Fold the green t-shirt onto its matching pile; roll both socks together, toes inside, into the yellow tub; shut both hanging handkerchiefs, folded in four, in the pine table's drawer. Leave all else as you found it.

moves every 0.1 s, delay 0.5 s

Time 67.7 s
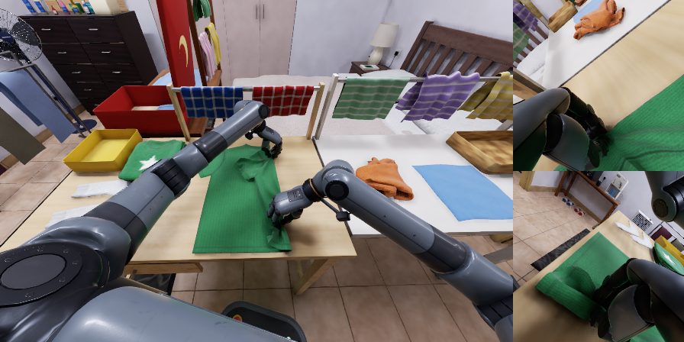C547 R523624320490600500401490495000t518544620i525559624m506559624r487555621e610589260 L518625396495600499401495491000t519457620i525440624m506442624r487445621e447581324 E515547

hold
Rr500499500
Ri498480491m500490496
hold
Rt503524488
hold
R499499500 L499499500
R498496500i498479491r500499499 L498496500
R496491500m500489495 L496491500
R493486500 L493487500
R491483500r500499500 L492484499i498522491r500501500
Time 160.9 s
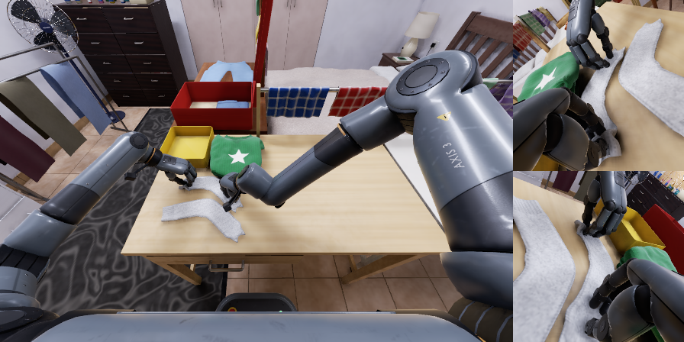C550 R479635339499600501433498574013t517532624i525562625m506562625r486563621e565530316 L433636356503600501401503486000t518455619i525440623m506441623r486441621e390588269 E500550

R499500501t504517491i499487495 L502500501m500508497
Rt504517491m500495499r500498500 Lt503480489
Rt504518491i499485494 Lt503479489i498519492r500501500
Rm500494498r500498500 Lm500508497
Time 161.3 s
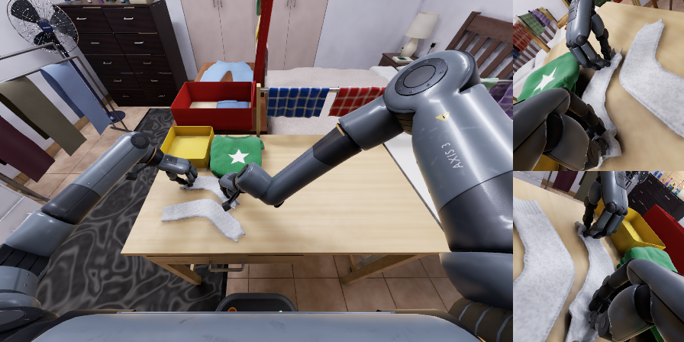C550 R478635340499600501433499574000t518546619i524555622m506558623r487557620e565530316 L434636356503600501401503486000t518454619i525440624m506442623r487443621e390588269 E500550

Rt504518490i499484493 Lr500501500
Rt504519489i499483493m500494497r500498500
Lt503478489i498520492m500508496
Rm500493497
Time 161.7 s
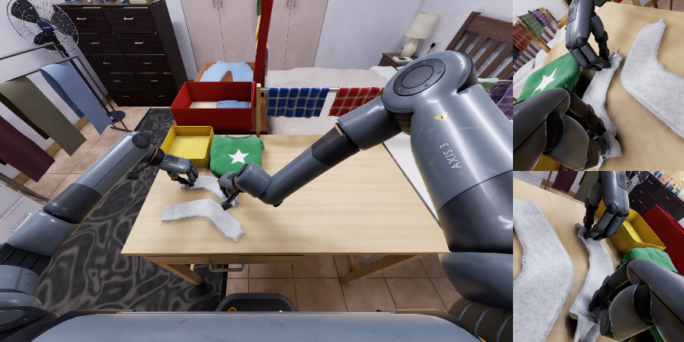C550 R478635340499600501433498574000t516550618i524556623m506556622r487556621e565530316 L435636356503600501401503486000t518454620i525441624m506443623r487445621e390588270 E500550

Lm500509496r500501500
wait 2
R500497499 L500497498t503477488i498521491
R500493498 L500493497
R500488496 L500489495
R500486494e500487497 L500486493r500501500
R500487492e499488497 L500487492m500510496
R500491492e500490497 L500490491
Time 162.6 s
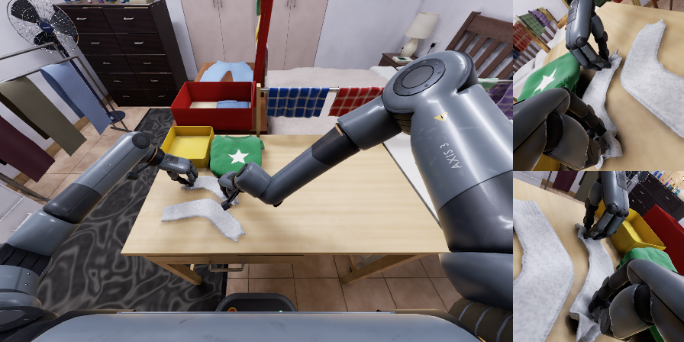C550 R478635340499600501433498574000t516550619i524556624m506555623r487553620e565530316 L435636356503600501401503486000t518454620i525440625m506443624r487447621e390588270 E500550

R500494492e500494498 L500495490499499500500
R500497490500499500500e501497499 L500498489
R500498488500498500500e500497499 L500498486500499500500
R500499485500498500500 L500499484500498500500
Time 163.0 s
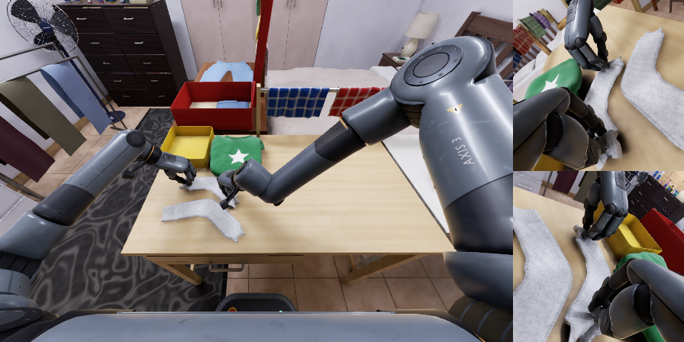C550 R478631338499600501433498574000t516550619i524555624m506555623r487553620e565527315 L435631353503600501401503486000t518454620i525440625m506443624r487448621e389587268 E500550

R500499484 L499499482
R501499484500499500500 L499499482500499500500
R501499485500498500500 L500499482500498500500
R500499484500498500500 L500499482
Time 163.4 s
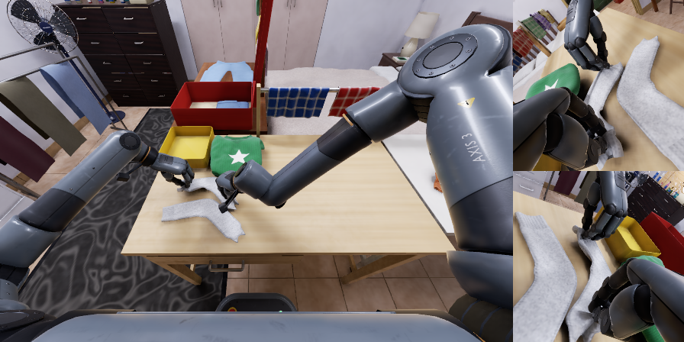C550 R478628334498600501432498574000t516550619i524555624m506555623r487553620e566524314 L435629349502600500401502485000t518454620i525440625m506443624r487448621e386585264 E500550

R500499485500498500500 L500500483499499500500
R501500486 L500500485499498500500
R500500488499499500500 L500500487
R500500491499498500500e499498500 L500500489500499500500
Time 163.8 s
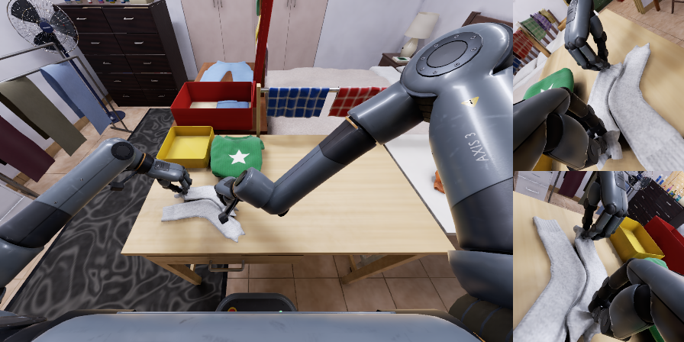C550 R478628327498600501431498572000t516550619i524555624m506555623r487553620e566523314 L435629341502600501402502483000t518454620i525440625m506443624r487448621e383584257 E500550

R500502492e497499500 L500501491
R500503493 L499503492
R500505494 L499505494
R500507494 L500507494
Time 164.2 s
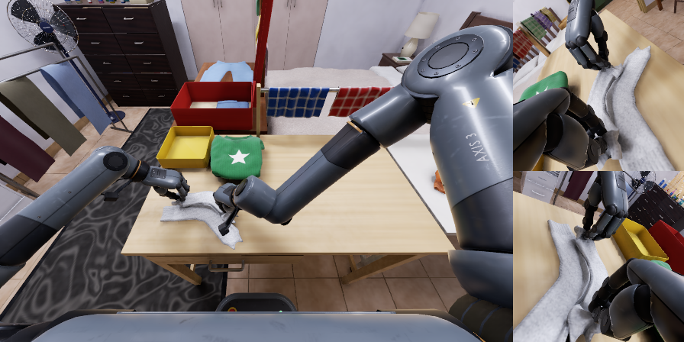C550 R478627321498600501429498570000t516550619i524555624m506555623r487553620e567524314 L435628334502600500402502480000t518454620i525440625m506443624r487448621e381582249 E500550

R500508495 L501508494
R500507496 L500508495
R501506497 L500506497
R501505498 L500504498
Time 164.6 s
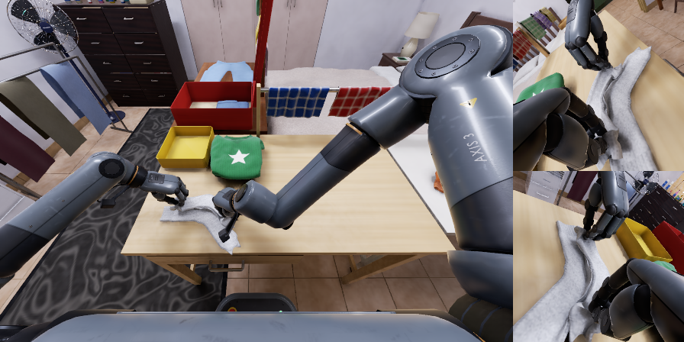C550 R478628318498600501428498569000t516550619i524555624m506555623r487553620e566524314 L434629330502600501402502479000t518454620i525440625m506443624r487448621e380581245 E500550

R500502499 L500502499
hold
hold
R500497501 L500497501
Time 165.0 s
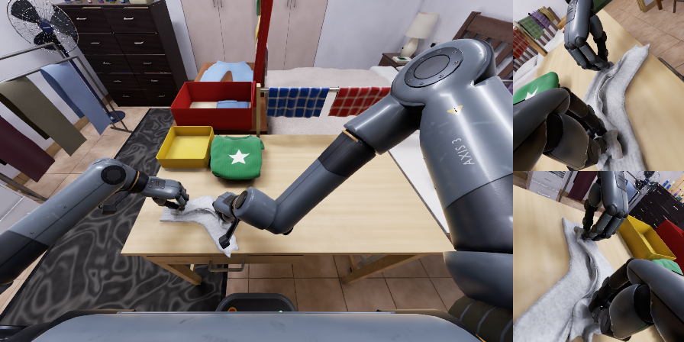C550 R478631316498600500428498569000t516550619i524555624m506555623r487553620e566527315 L434633328502600500402502480000t518454620i525440625m506443624r487448621e381582243 E500550

R500494503 L500494503
R499491505 L500491504
R499489505 L500488505
R500487505 L500487505
R500486505e499485495 L500487504
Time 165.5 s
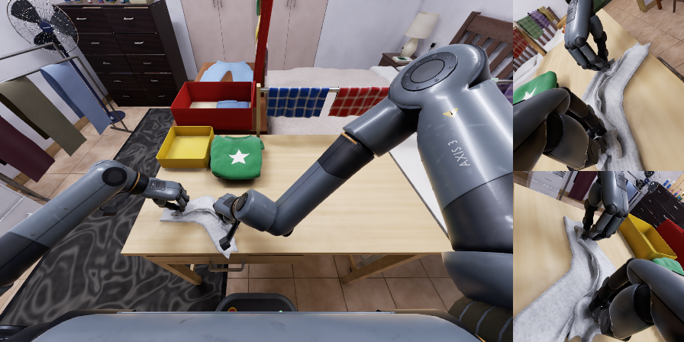C550 R478632315498600500428498569000t516550619i524555624m506555623r487553620e566529315 L434633328502600500402502480000t518454620i525440625m506443624r487448621e381582242 E500550

R500487503 L499487504
R500488502 L499487503
R500487502 L500487502
R500486501 L500487502
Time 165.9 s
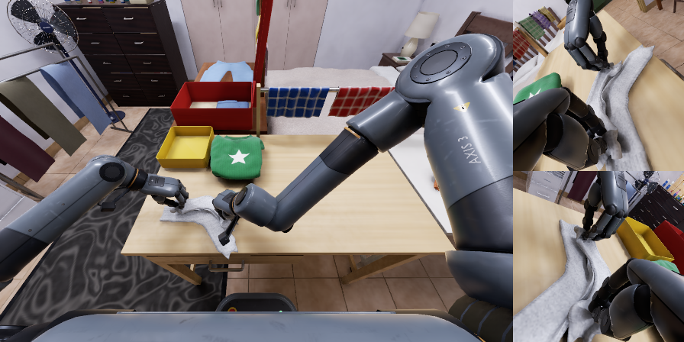C550 R478629317498600500428498569000t516550619i524555624m506555623r487553620e567525314 L434630329502600501402502480000t518454620i525440625m506443624r487448621e380581244 E500550

R500487501 L500488502
R500489501 L500489501
R500492501 L500492501
R500495501 L499494501
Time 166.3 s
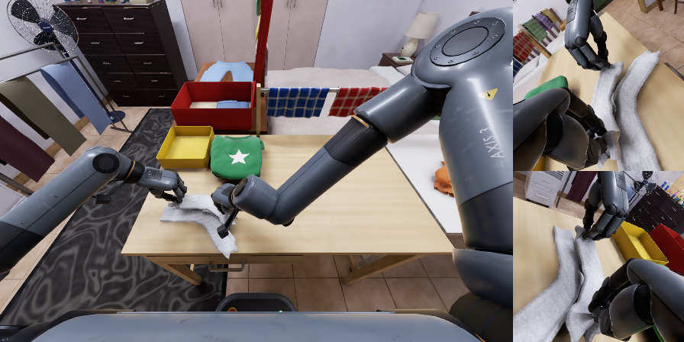C550 R478623318498600500428498569000t516550619i524555624m506555623r487553620e567519312 L434624331502600501402502480000t518454620i525440625m506443624r487448621e380580246 E500550

R500497501
hold
hold
hold
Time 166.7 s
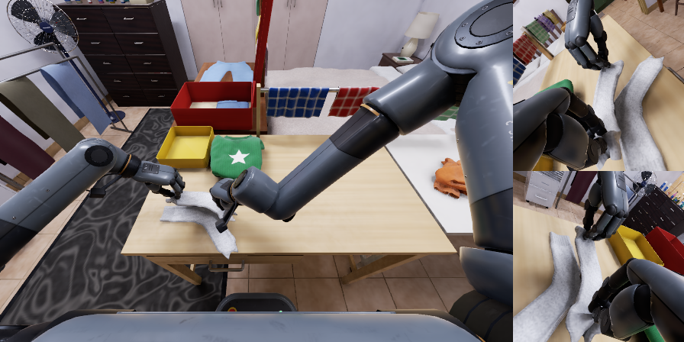C550 R478618319498600500428498569000t516550619i524555624m506555623r487553620e568515310 L434619332502600500402502480000t518454620i525440625m506443624r487448621e379578247 E500550

hold
hold
R500500498501502500500 L501500499500501500500
R500500496501504500500e495498500 L501500499500503500500
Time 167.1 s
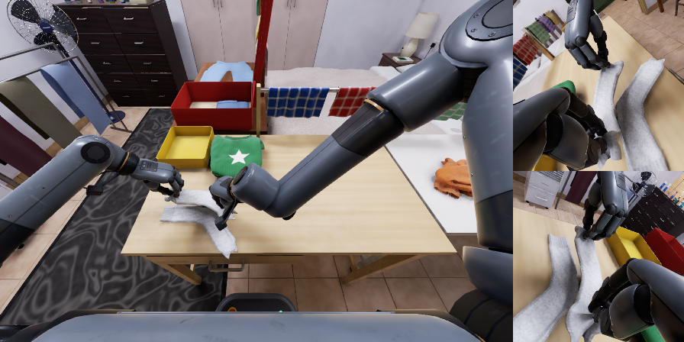C550 R478616319498600500428498569000t516550619i524555624m506555623r487553620e569513309 L434617332502600500402502480000t518454620i525440625m506443624r487448621e379578247 E500550

R499500493500505500500 L500500498500504500500
R498500490500504500500 L500500496500505500500
R498501487500504500500 L500500495500505500500
R498501487500504500500 L501500495500504500500
R498500486500504500500 L501501495500504500500
R497500486500505500500 L501501495500504500500
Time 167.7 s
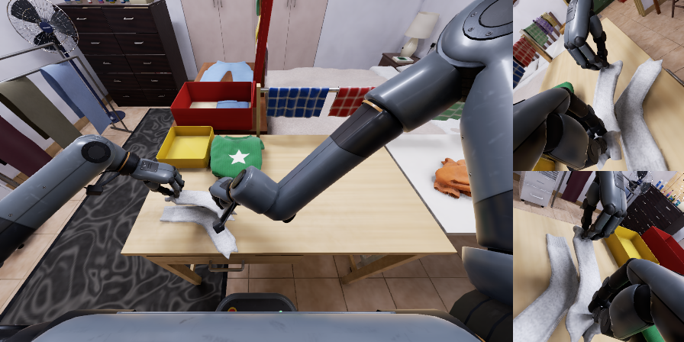C550 R478616318498600501431498572000t516550619i524555624m506555623r487553620e568513309 L434617332502600500402502482000t518454620i525440625m506443624r487448621e379578247 E500550

R497501487500505499500 L501501495500504500500
R498501489500504499500e488499501 L500501496500505500500
R498501492500504500500e490499500 L500501497500505500500
R499502494500504500500 L500502498500504500500
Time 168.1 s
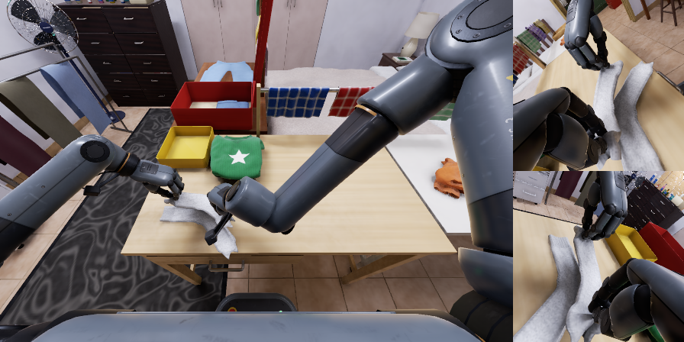C550 R477616313498600501435498576000t516550619i524555624m506555623r487553620e565514310 L434617330502600500401502489000t518454620i525440625m506443624r487448621e379578247 E500550

R500505496 L500505498
R500507499 L500507499
R500509499 L501509499
R500509499 L500508499
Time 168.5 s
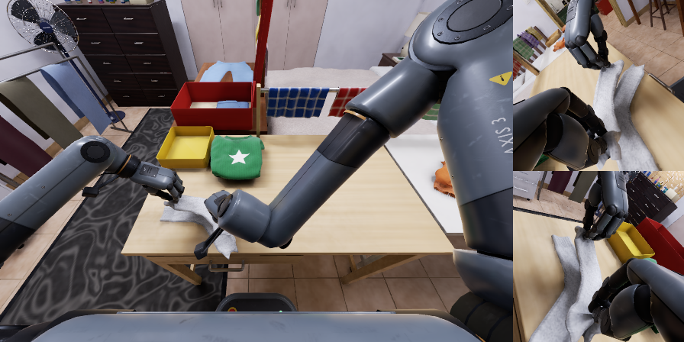C550 R476617308499600501441498580000t516550619i524555624m506555623r487553620e561514311 L435618328502600500400502496000t518454620i525440625m506443624r487448621e379578247 E500550

L500505500
L500502500
R500500500
hold
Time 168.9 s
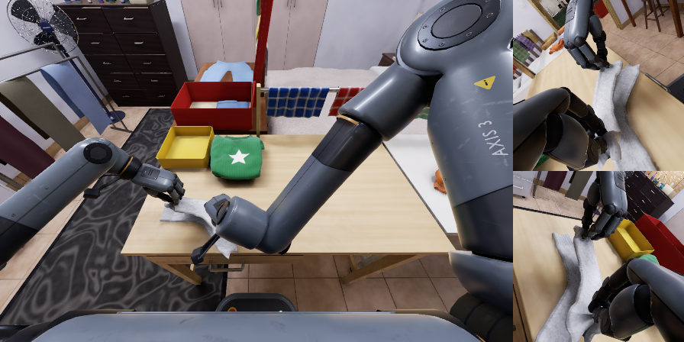C550 R476619306499600501443499582000t516550619i524555624m506555623r487553620e558516312 L435620327502600500400502499000t518454620i525440625m506443624r487448621e379578248 E500550

hold
hold
R500502500 L500502500
R500504500 L500504500e499498500
R500507499 L500507499
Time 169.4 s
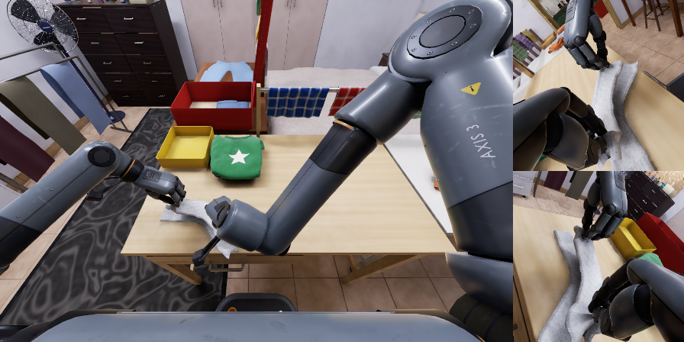C550 R476621306499600501443499582000t516550619i524555624m506555623r487553620e557518313 L435622327502600500400502499000t518454620i525440625m506443624r487448621e380579247 E500550

R500510499 L500510499
R500512499 L500512499
R500513499e493510503 L500513499
R500514498e493511503 L500514499
R499515498e493512503 L500514499
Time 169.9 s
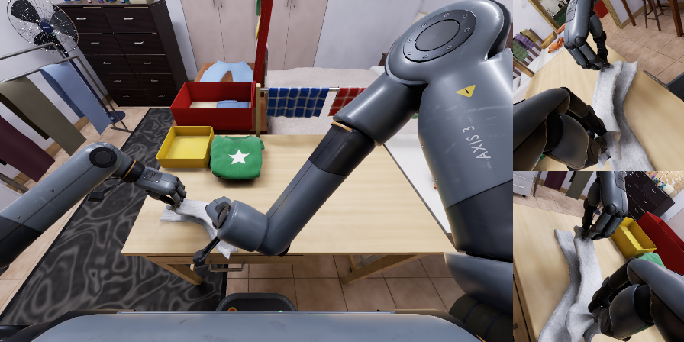C550 R476622306499600501443499582000t516550619i524555624m506555623r487553620e557519313 L435623327502600500400502499000t518454620i525440625m506443624r487448621e380579247 E500550

R499513499 L500513498
R500511498 L500511499
R501508499 L500508499
R500505500 L501505499
